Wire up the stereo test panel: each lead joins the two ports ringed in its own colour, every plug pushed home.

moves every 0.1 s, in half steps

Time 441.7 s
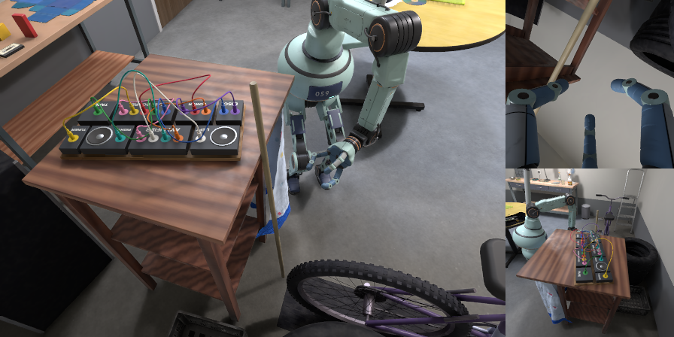C551 R543693399428503430570499428070t500457646i537521646m463522646e587605445

R500462500e500460502
R500462498e500460502
R500468500e500466500
R500464500e500462500
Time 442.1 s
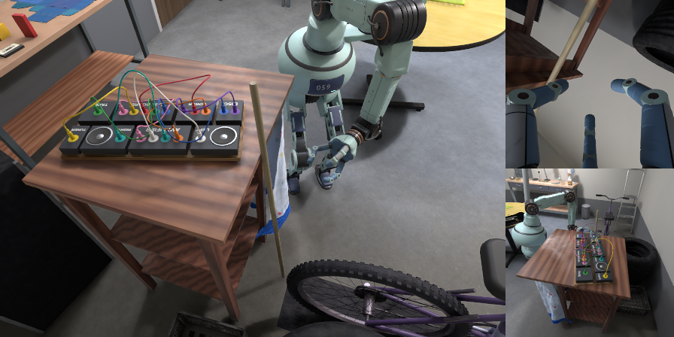C551 R543685399428503430570499428070t500457646i537521646m463522646e587597445

R502462498e500460500
R500466500e502464498
R500462500e500460498
R500462498e500460498
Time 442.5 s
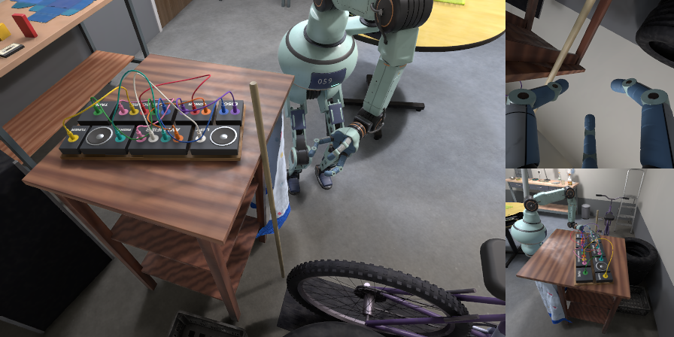C551 R544676398428503430570499428070t500457646i537521646m463522646e587588445

R500466500e502464496
R500470502e502470492
R500480500502500500500e502478492
R500494500
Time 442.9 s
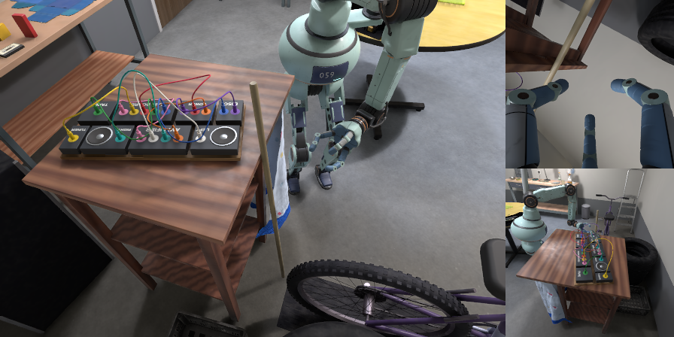C551 R544671398428504430570500428070t500457646i537521646m463522646e588582443

hold
hold
R500496500
hold
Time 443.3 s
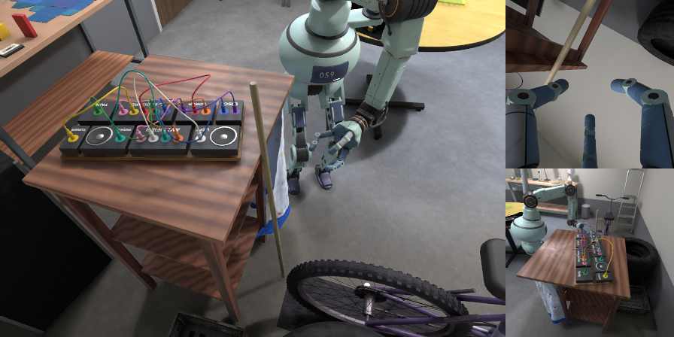C551 R543671399428504430570500428070t500457646i537521646m463522646e588582443

R500498500
hold
hold
hold
